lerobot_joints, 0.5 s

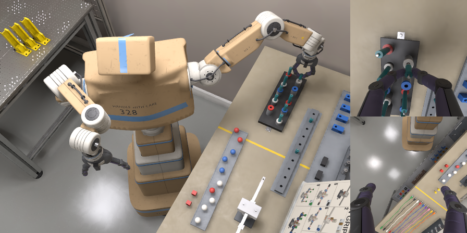R joints 157 -10 -146 67 -65 84 60, 387 -131 1257, 0 0 -100, 0 100 0, 126, tips 0 -74 146, 0 74 147. L joints 37 126 -103 72 -36 43 -64, -75 750 963, 0 1 -100, 49 87 1, 8, tips 0 13 145, 0 -12 146. Torso joints 517. Base. Camera 851 146 2365, -50 -1 -87, 12 99 -8
{"right_j1.pos": 157.0, "right_j2.pos": -10.4, "right_j3.pos": -146.3, "right_j4.pos": 66.8, "right_j5.pos": -64.6, "right_j6.pos": 84.5, "right_j7.pos": 60.3, "right_grip.pos": 100, "right_thumb_x.pos": 0.0, "right_thumb_y.pos": -74.4, "right_thumb_z.pos": 146.1, "right_index_x.pos": 0.0, "right_index_y.pos": 73.6, "right_index_z.pos": 146.7, "left_j1.pos": 37.3, "left_j2.pos": 126.3, "left_j3.pos": -102.7, "left_j4.pos": 72.2, "left_j5.pos": -36.2, "left_j6.pos": 43.2, "left_j7.pos": -64.5, "left_grip.pos": 7, "left_thumb_x.pos": 0.0, "left_thumb_y.pos": 12.8, "left_thumb_z.pos": 145.1, "left_index_x.pos": 0.0, "left_index_y.pos": -12.2, "left_index_z.pos": 145.8, "t1.pos": 516.9, "forward.pos": 0.0, "left.pos": 0.0, "turn_left.pos": 0.0}

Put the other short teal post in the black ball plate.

{"right_j1.pos": 157.0, "right_j2.pos": -10.5, "right_j3.pos": -146.3, "right_j4.pos": 66.8, "right_j5.pos": -64.6, "right_j6.pos": 84.5, "right_j7.pos": 60.4, "right_grip.pos": 100, "right_thumb_x.pos": 0.0, "right_thumb_y.pos": -74.4, "right_thumb_z.pos": 146.1, "right_index_x.pos": 0.0, "right_index_y.pos": 73.6, "right_index_z.pos": 146.8, "left_j1.pos": 38.7, "left_j2.pos": 125.2, "left_j3.pos": -104.1, "left_j4.pos": 72.0, "left_j5.pos": -35.6, "left_j6.pos": 42.1, "left_j7.pos": -64.1, "left_grip.pos": 0, "left_thumb_x.pos": 0.0, "left_thumb_y.pos": -6.8, "left_thumb_z.pos": 135.3, "left_index_x.pos": 0.0, "left_index_y.pos": 17.0, "left_index_z.pos": 129.6, "t1.pos": 516.9, "forward.pos": 0.0, "left.pos": 0.0, "turn_left.pos": 0.0}
